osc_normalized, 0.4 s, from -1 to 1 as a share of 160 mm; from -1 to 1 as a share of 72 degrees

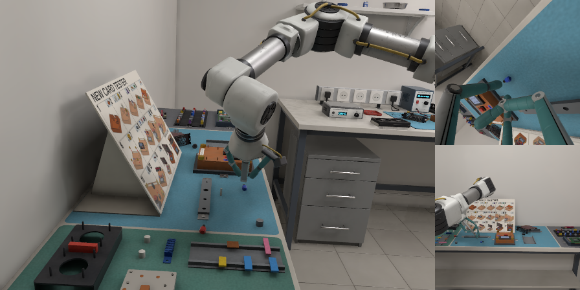R 553 -193 52, 5 -64 -77, 87 41 -28, 39, tips 0 -18 200, -36 -21 140, -15 9 200. Base. Camera 486 633 398, 16 -94 -31, -98 -19 6

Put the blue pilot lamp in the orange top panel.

[-0.004, 0.010, -0.054, -0.023, 0.017, 0.028, 0.56, 0.000, 0.000, 0.000, 0.000, 0.000, 0.000, 0.000, 0.000, 0.000, 0.000, 0.000, 0.000]
